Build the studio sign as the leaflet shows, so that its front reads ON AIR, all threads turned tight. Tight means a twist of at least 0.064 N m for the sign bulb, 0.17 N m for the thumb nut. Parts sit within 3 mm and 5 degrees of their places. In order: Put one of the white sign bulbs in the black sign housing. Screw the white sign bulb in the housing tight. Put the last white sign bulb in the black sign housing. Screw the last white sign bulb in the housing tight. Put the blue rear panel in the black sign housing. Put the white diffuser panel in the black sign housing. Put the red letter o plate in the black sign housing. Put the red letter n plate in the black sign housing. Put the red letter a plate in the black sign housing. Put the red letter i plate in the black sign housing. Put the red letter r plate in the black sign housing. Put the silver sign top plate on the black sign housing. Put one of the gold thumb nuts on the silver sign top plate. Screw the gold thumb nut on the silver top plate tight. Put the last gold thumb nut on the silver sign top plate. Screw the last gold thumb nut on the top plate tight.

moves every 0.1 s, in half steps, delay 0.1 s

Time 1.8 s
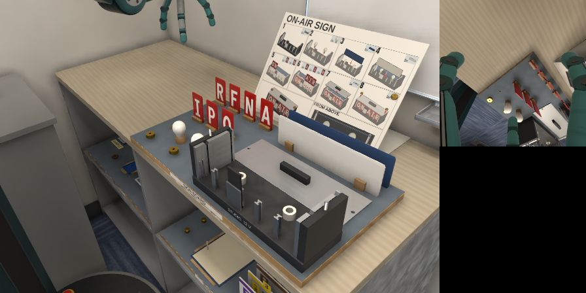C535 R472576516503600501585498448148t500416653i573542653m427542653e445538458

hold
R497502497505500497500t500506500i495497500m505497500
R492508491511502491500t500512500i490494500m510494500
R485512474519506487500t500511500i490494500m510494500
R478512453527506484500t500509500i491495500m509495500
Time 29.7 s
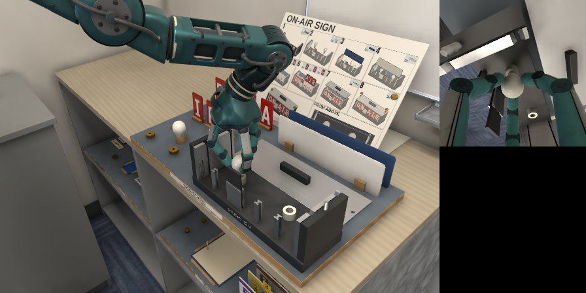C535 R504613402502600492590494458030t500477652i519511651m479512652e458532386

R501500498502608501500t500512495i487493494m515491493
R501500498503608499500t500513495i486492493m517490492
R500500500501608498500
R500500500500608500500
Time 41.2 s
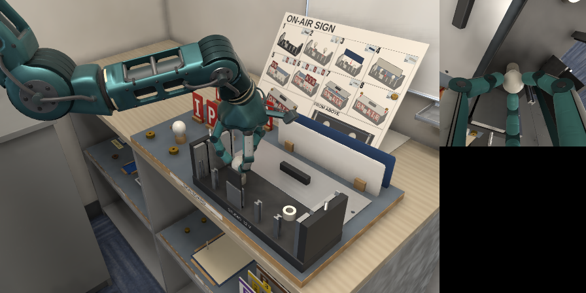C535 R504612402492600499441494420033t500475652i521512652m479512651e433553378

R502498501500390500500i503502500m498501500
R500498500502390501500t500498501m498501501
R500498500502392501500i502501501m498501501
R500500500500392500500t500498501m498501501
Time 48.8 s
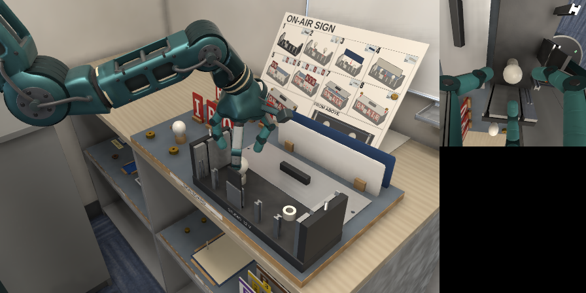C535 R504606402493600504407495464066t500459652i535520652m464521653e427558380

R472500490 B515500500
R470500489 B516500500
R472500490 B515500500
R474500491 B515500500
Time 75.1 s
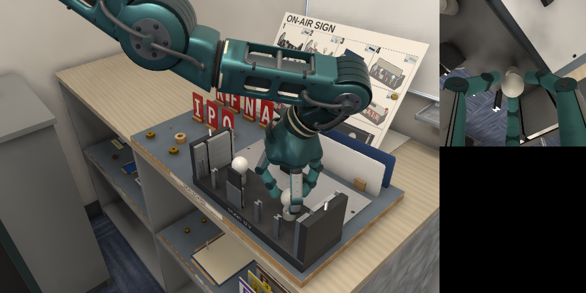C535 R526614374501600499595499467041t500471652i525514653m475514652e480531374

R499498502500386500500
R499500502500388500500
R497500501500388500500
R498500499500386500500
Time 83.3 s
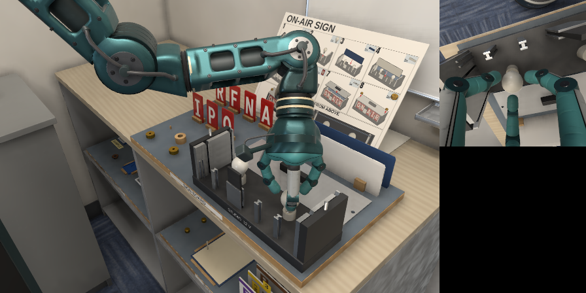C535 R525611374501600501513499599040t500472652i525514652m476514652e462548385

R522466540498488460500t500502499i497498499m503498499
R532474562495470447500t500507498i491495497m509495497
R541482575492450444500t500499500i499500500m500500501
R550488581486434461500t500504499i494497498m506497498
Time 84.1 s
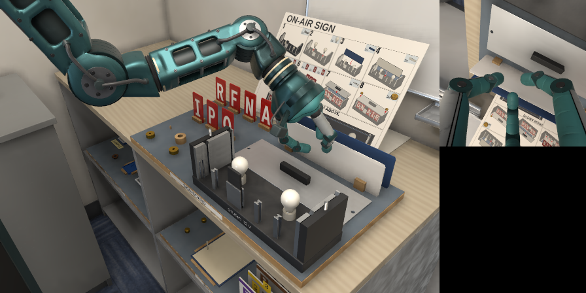C535 R545602403542590508443520580031t500475652i520512652m479512652e448555391

R522498534486466496500
R510500517495482498500
hold
R501502498500500500500
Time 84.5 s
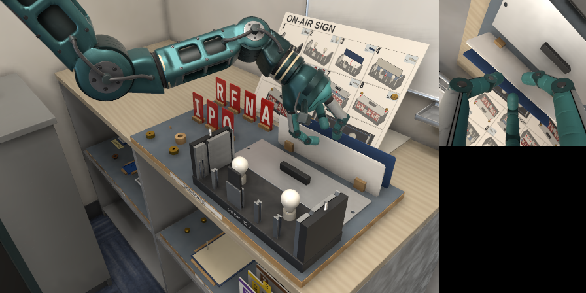C535 R548602408543590509432526568032t500475653i521512652m479512652e449554392

hold
R500500500
R495500498 B502500500
R486500496 B506500500
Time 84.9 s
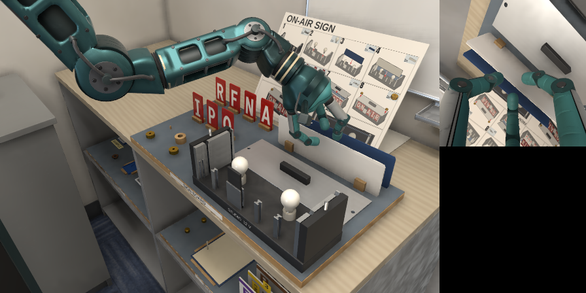C535 R547602407543590509432526568032t500475653i521512652m479512652e449554392

R484500493 B509500500
R485502494 B511500500
R484502493 B511500500
R485500495 B509500500
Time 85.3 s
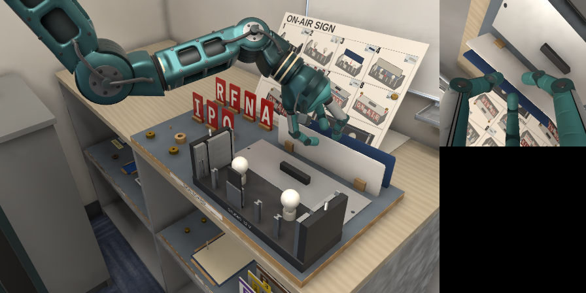C535 R548602407543590509432526569032t500475653i521512652m479512652e449556392

R488500497 B506500500
hold
hold
hold
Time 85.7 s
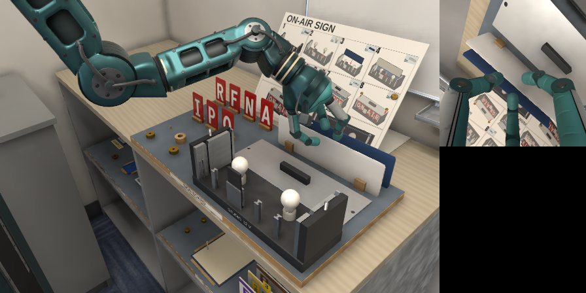C535 R548602407543590509432526568032t500475653i521512652m479512652e449557392

hold
hold
hold
hold
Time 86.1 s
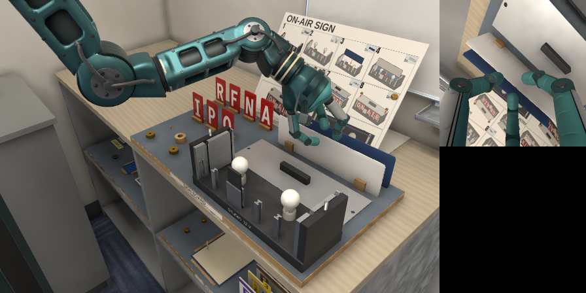C535 R548602407543590509432526568032t500475653i521512652m479512652e449557392

R498498499e500510500
Re502522501
R500498500e502530501
Re504532502
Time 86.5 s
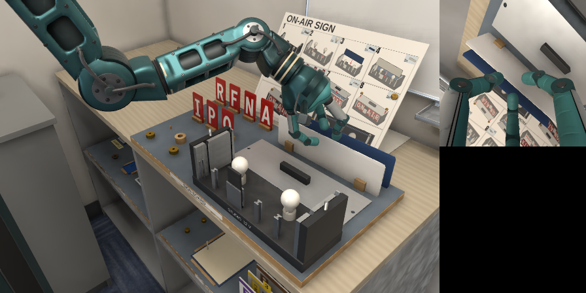C535 R547602407543590509432526569032t500475653i521512652m479512652e449559392

Re505534502
Re505534502
R500500500e505534502
Re505530502
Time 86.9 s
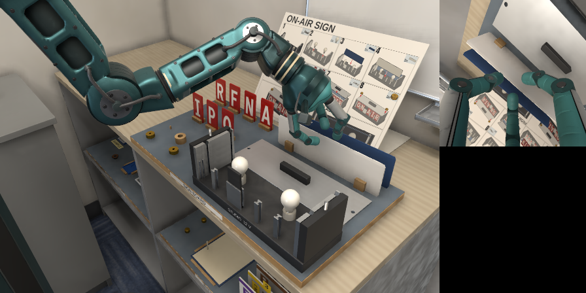C535 R548602407543590509432526568032t500475653i521512652m479512652e450568393

Re505524502
R500500500
hold
hold
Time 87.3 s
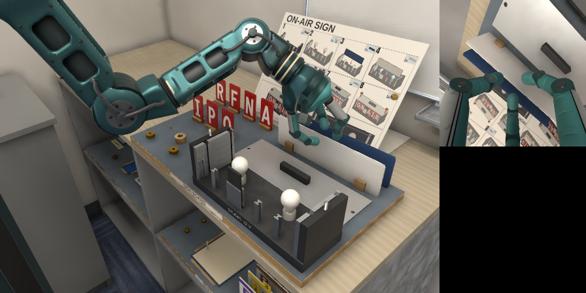C535 R548602407543590509432526568032t500475653i521512652m479512652e451571393

hold
R510502513495488502500
R522502529489476504500
R535502546486466518500
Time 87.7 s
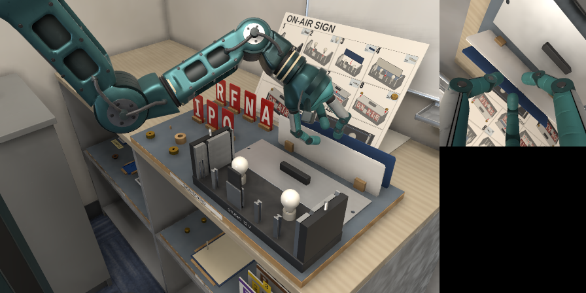C535 R550602410541591509426527561032t500475653i521512652m479512652e453570394

R542504553481462533500
R545504552481470539500
R540506548484478541500
R530508537488486536500
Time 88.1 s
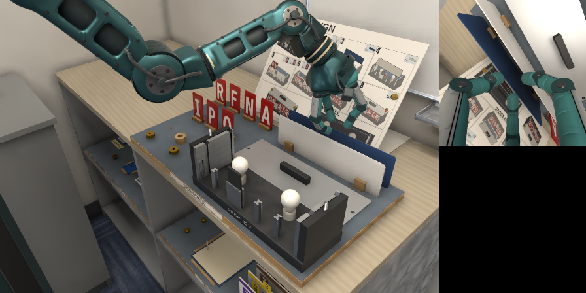C535 R558603421512599503409510540032t500475653i521512652m479512652e474555403

R519512526492494529500
R508512512495498517500
hold
hold
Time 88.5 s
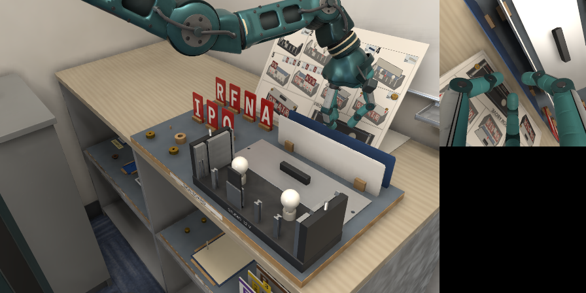C535 R561605425498600498407499537032t500475653i521512652m479512652e484543407

hold
hold
R501518503t500504500i497498500m503498500
R501534503t500505500i496498500m504498500
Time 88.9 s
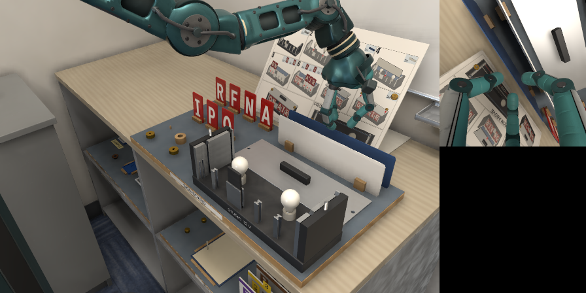C535 R561606425498600499407499537031t500476653i521512652m479512652e484543407

R501536503t500505500m504497500
R499528502t500505500i496498500m504497500e505498502
R499516502t500505500i496498500m504497500e502504501
R500506500t500505500i496498500m504497500
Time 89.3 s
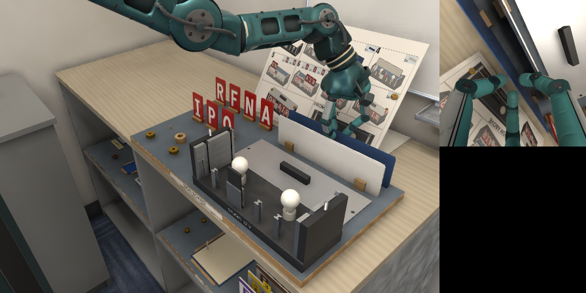C535 R560613425498600499407499537019t500483653i516509652m484509653e485542408

Rt500505500i496498500m505497500
Rt500505500i496498500m505497500
Rt500505500i496498500m505497500
Rt500505500i496498500m505497500
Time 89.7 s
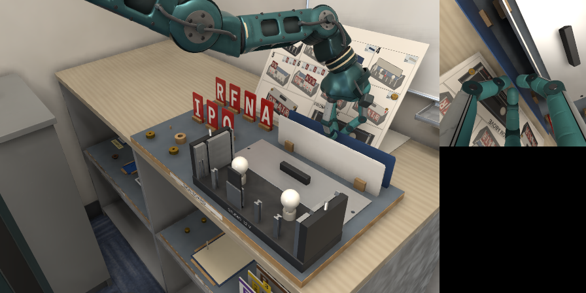C535 R561613425498600499407499537008t500489653i512507652m490506653e485542408

Rt500505500i496498500m505497500
Rt500506500i500500499m505497500
Rt500505497i494496496m506497496
Rt500511492i485491490m514492489
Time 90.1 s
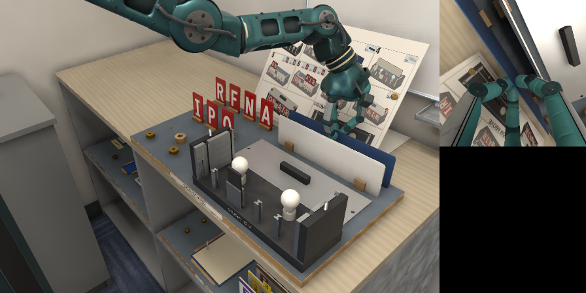C535 R561613425498600499407499537003t500493654i511507653m493504654e485542408

Rt500517488i477486484m522487482
Rt500518488i476486483m522487482
hold
hold
R500482500
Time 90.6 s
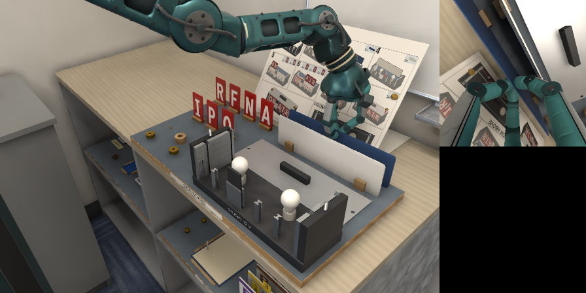C535 R561613425498600499407499537000t500494651i509505651m494503651e485542408

R500466500
R497460497504500495500
R491462492508500491500
R484462486514500482500
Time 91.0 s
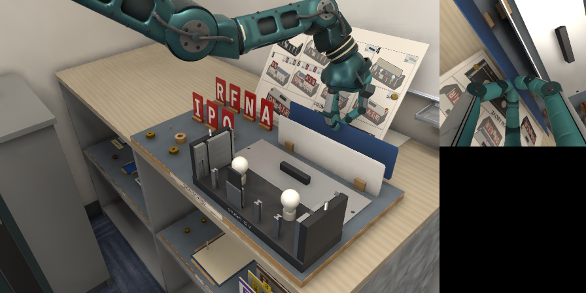C535 R560605424502600502407501537000t500494651i509505651m494503651e481548406

R477460483519500478500
R472458479522500475500
R471456476523500473500
R468454473523500473500
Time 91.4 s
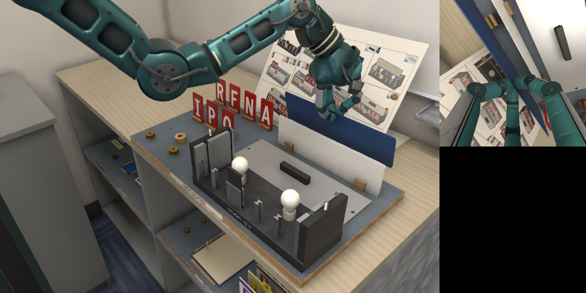C535 R555596421521596517408513538000t500494651i509505651m494503651e467563398

R463452469520500474500
R456444465515500480500
R450436460508500491500
R440442452
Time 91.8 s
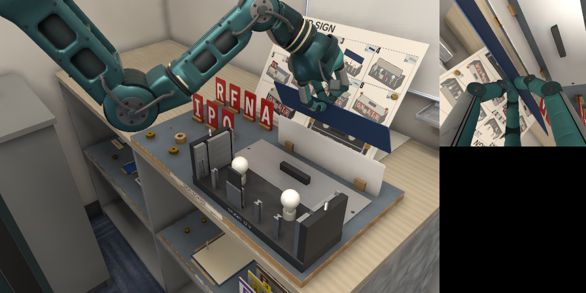C535 R546584413534590527411522540000t500494651i509505651m494503651e455570391

R432456446498500504500
R429472443495500507500
R431486443492500509500
R447496457488500519500
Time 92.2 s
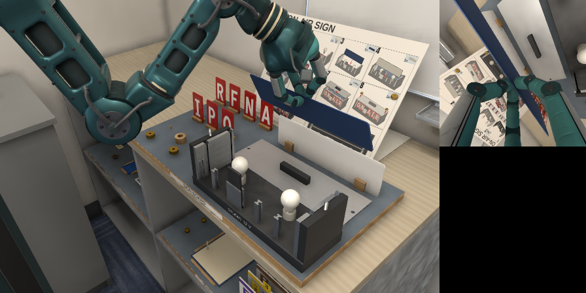C535 R532578403532591525411521540000t500494651i509505651m494503651e450573387

R465500471482500525500
R478506480478500530500
R483512484478498530500
R486514487481498529500
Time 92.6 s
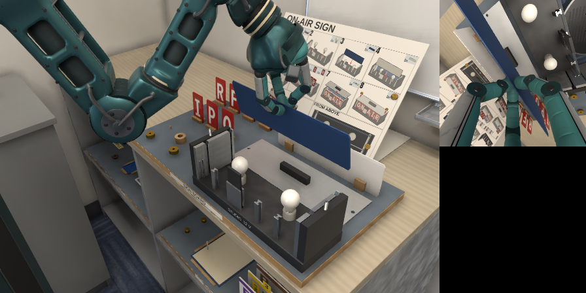C535 R524579396515598513408509538000t500494651i509505651m494503651e453572387

R489516491482500525500
R493516495488500519500
R498514499491500511500
R500508500495500507500
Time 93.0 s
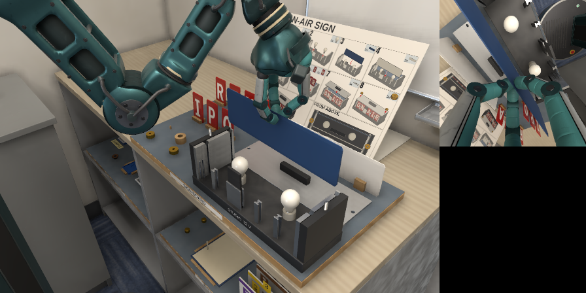C535 R521582394499600502407498537000t500494651i509505651m494503651e458569389

hold
hold
hold
R501504498497500497500
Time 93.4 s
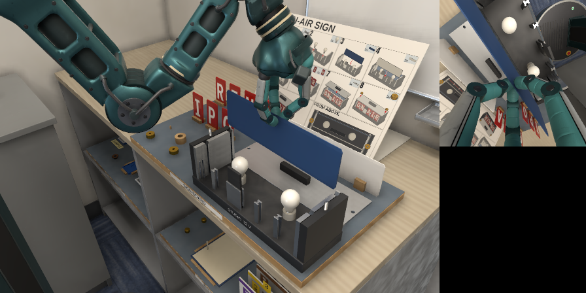C535 R521583394497600501407497537000t500494651i509505651m494503651e459569390

R503512497495498498500
R503516499496498498500
R500518500
R500520500
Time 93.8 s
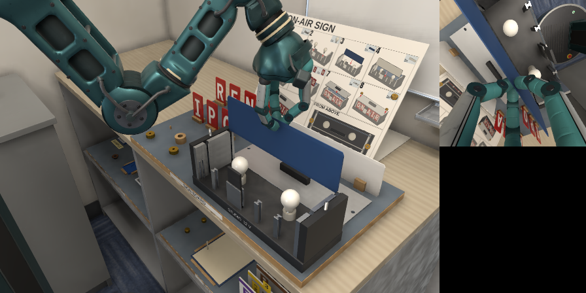C535 R522586394498600498407499536000t500494651i509505651m494503651e456570390

R500526500
R500540500
R499554502
R497564501
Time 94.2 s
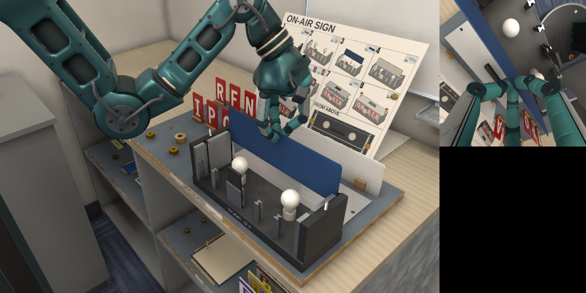C535 R522595394498600498407499536000t500494651i509505651m494503651e452572389

R500564500
R500552500
R500534500
R500516500
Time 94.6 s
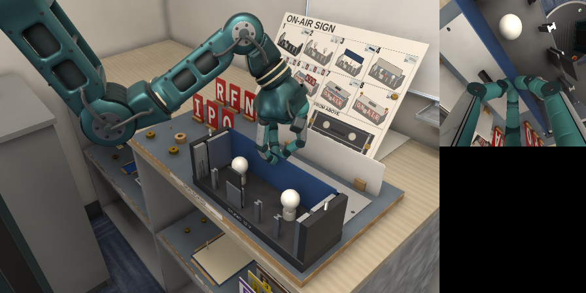C535 R522606394498600498407499536000t500494651i509505651m494503651e447574388

hold
R500500500t500517490
hold
Rt500513493i482490489m517490489
Rt500504498i494496497m506497497
Rt500499500i501500500m499500500
R500502500
Rt500498499i501501499m499501499
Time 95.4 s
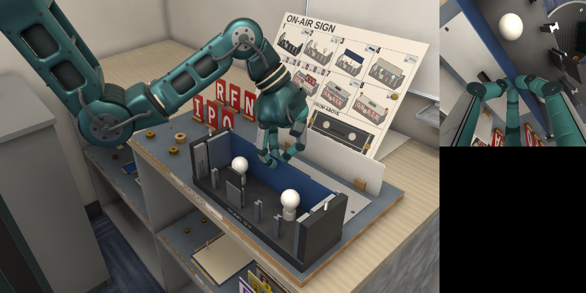C535 R522607394498600498407499536003t500492652i511507652m493504652e447574388

Rt500498499i501501499m498501499
Rt500494500i504503500m494503500
Rt500488501i511506501m488507501
Rt500486501i511506501m487507501
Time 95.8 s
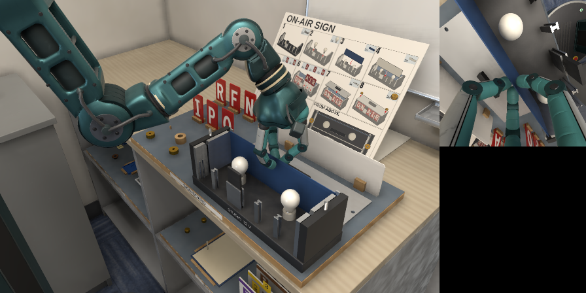C535 R522607394498600498407499536014t500486652i516509652m488507652e447574388

Ri507504501m491505501
Ri502501500
hold
R500498500
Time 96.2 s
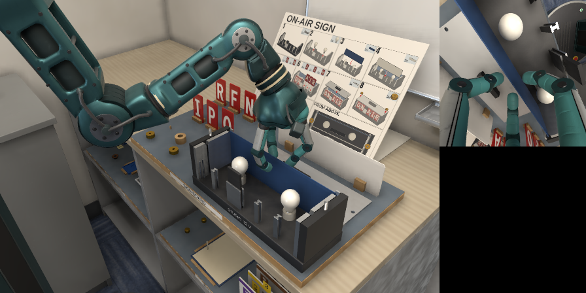C535 R522607394498600498407499536033t500476652i522513653m479512652e447574388

R500486500499500497500
R502474501501500494500
R506474507503500484500
R510480511505500474500
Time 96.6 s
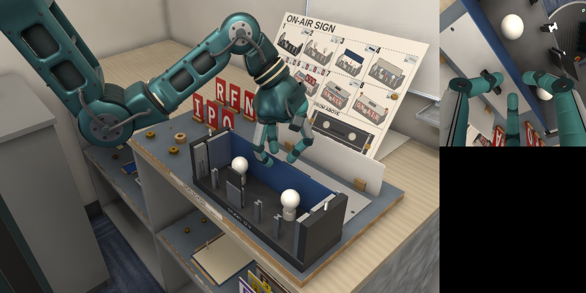C535 R523603394504600499407504536033t500475652i522513652m479512652e446574388

R516488514507500468500
R520492515508500466500
R522494519507500464500
R530496526509500465500
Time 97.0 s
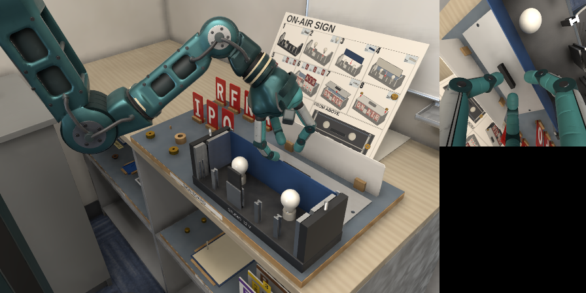C535 R526600397528596503411525537038t500475652i529517654m479512652e437577386

R554502541509498474500i491495498
R580508557509498484500i485491497
R593514562507498494500i481489496
R590514559505498502500i480488495
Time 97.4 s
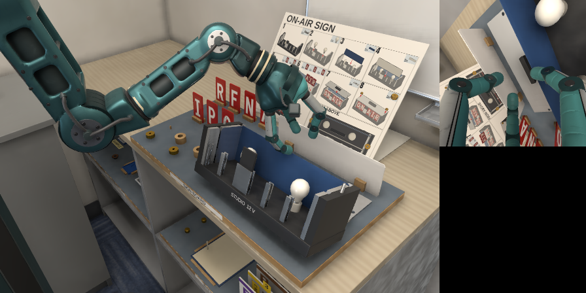C535 R539600407539592508414534538036t500475652i526515653m479512652e443575389

R566510544499500517500i491495498
R540504528495500526500i502501501
R529502519493500532500i505503502
R527506518492500534500
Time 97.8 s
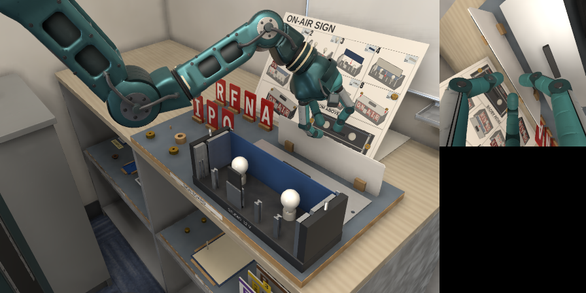C535 R550602414526596506410522537030t500475652i518510652m479512652e457569395

R528510517491500531500
R524512515492500529500
R514510508493500521500
R505506504496500514500
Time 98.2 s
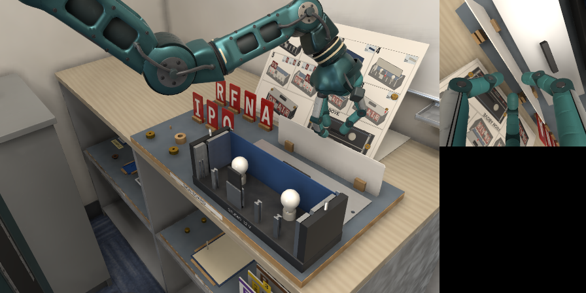C535 R555604417503600500407502536032t500475652i521512652m479512652e473557401

hold
R500500500499500502500
hold
hold
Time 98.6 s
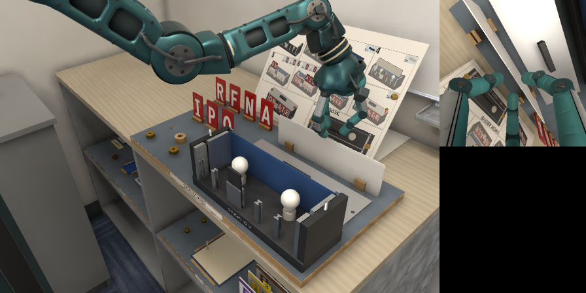C535 R554605417498600499407499536032t500475652i521512652m479512652e477553402

R500500500
hold
R498500499
Re498492499
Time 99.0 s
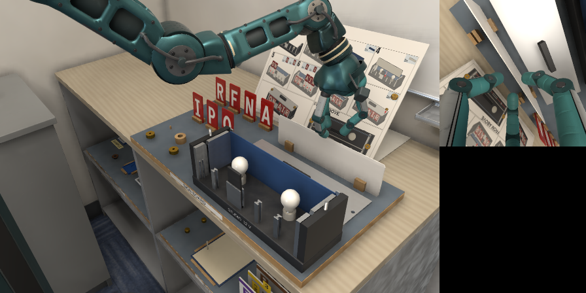C535 R554605417498600499407499536032t500475652i521512652m479512652e477553402

R500502500e498480499
Re498472499
Re498468499
R500500500e500468500
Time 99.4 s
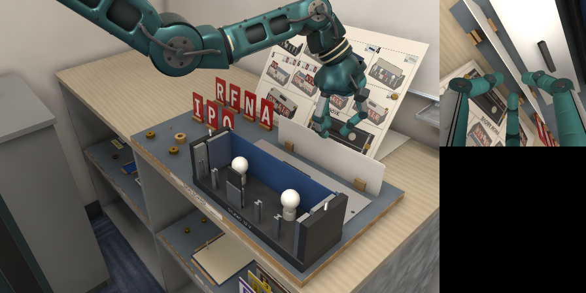C535 R554605417498600498407499536032t500475652i521512652m479512652e477548402

Re500470500
Re500476500
R500498500
hold
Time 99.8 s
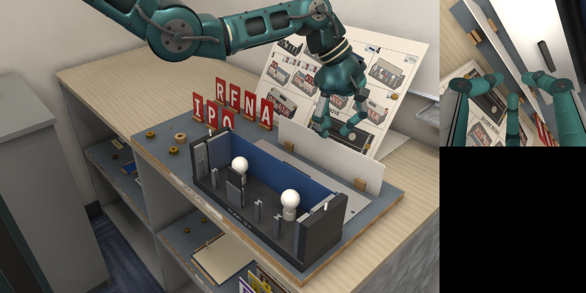C535 R554605417498600499407499536032t500475652i521512652m479512652e477543402

R500500500
hold
hold
R500514500t500501500i499499500m501499500
R499530502t500504500i496498500m504498500
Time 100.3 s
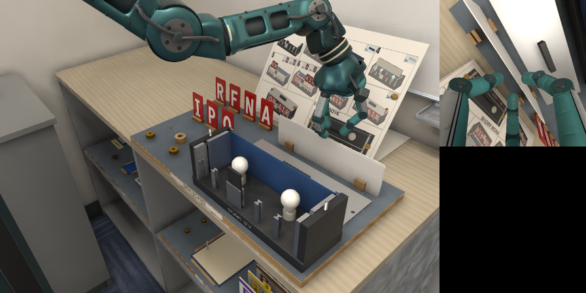C535 R555605417498600499407499536032t500475652i521512652m479512652e477543402

R499536502
R501530503t500504500i496497500m504497500
R500518500t500504500i496497500m504497500
Rt500504500i496497500m504497500
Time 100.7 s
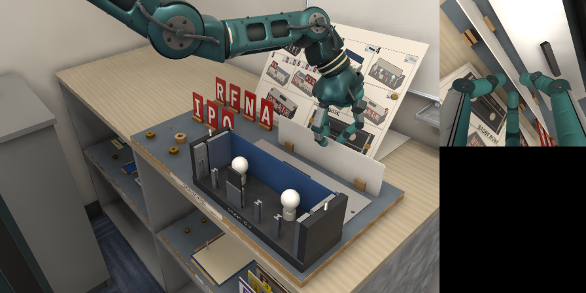C535 R554612417498600498407499536023t500480652i517510653m483510653e478542403

Rt500504500i495497500m504497500
Rt500504500i495497500m505497500
Rt500504500i495497500m505497500
Rt500504501i495497500m505497500
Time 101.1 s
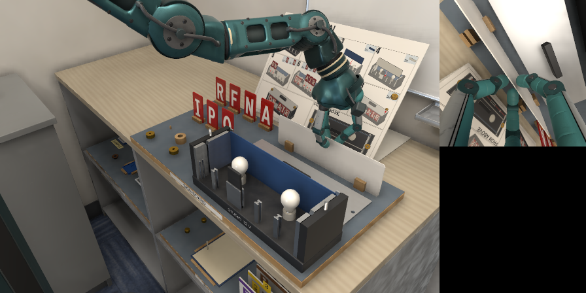C535 R554613417498600499407499536011t500485652i511507653m488507653e478542403

Rt500504501i495497500m505497500
Rt500505500i499500499m506497499
R500500500t500502499i497498498m503498498
Rt500508496i488493493m511494493
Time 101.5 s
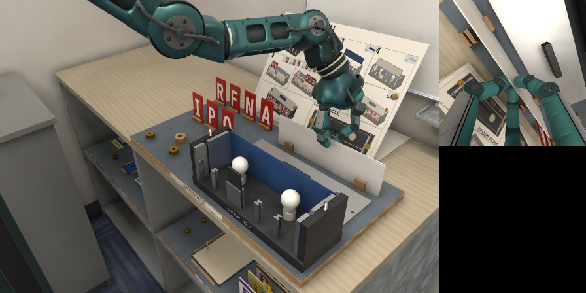C535 R554612417498600499407499536005t500489653i510506654m491505654e478542403

Rt500514491i479488486m518489486
Rt500518489i473485481m523486482
Ri474485481
hold
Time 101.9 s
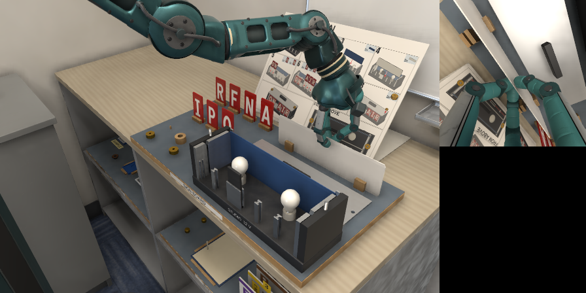C535 R554613417498600498407499536000t500493651i509505653m494503651e478542403

hold
hold
R500482500
R500464500501500498500
R492458494505500493500
